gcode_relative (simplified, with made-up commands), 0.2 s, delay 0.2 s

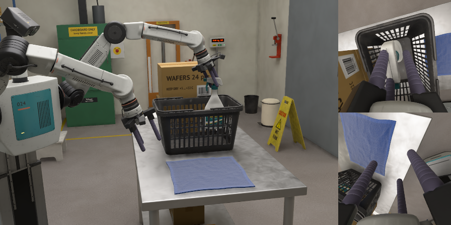R 621 178 185, 25 25 -93, 28 -94 -18, 80. L 601 747 327, 30 29 -91, 70 -71 0, 37. Camera 1529 -862 668, -59 77 -25, 80 60 -3

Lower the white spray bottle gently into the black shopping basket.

T1 G91 G1 X0.2 Y0.2 Z-0.2
T2 G91 G1 X0.1 Y0.2 Z-7.8 A0.0 B0.0 C0.0 S0.3
